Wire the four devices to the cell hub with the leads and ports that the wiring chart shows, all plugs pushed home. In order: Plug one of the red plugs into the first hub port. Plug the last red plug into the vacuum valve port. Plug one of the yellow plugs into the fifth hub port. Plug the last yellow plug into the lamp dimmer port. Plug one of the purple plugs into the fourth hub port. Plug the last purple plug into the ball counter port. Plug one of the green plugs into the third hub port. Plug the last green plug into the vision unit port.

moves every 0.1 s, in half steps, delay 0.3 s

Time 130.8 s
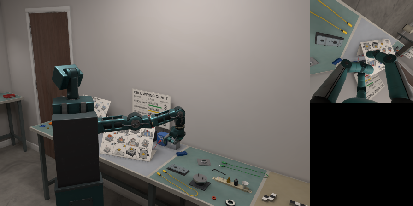C516 R529674615460580544435441548030t500522625i520512653m479512653e476632589

R467612513494514504500
R466598510494512504500
R467582507497510503500
R473562504497508503500
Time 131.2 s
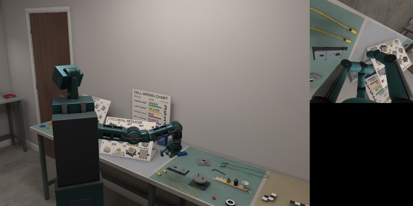C516 R525700618461580545442441556030t500522625i520512653m479512653e472656591

R482540502
R491518501
hold
hold
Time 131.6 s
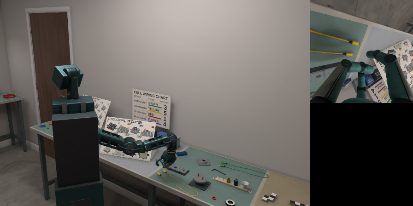C516 R518716620462581545448441562030t500522625i520512653m479512653e467667591

hold
R500510500
R500524500
R502542501500498500500
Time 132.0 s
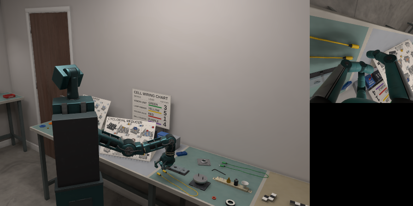C516 R518717620462581545448441562030t500522625i520512653m479512653e466668591

R502552501500496500500
R500552500
R500542500
R500528500
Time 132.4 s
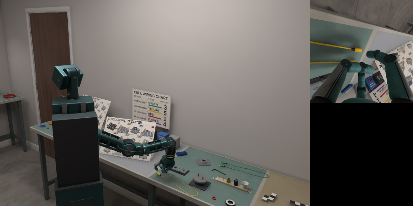C516 R518726620461581544447441561030t500522625i520512653m479512653e466668591

R500516500
hold
hold
hold
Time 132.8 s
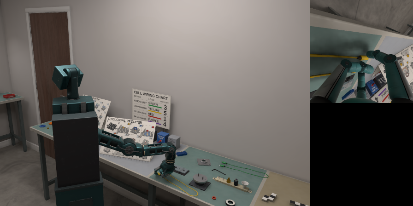C516 R518731620461581544447441561030t500522625i520512653m479512653e467667591

R500500500i491495500m509495500
Ri491495501m509495501
Ri490494500m510494500
Ri489494499m511494499
Ri488493497m512493497
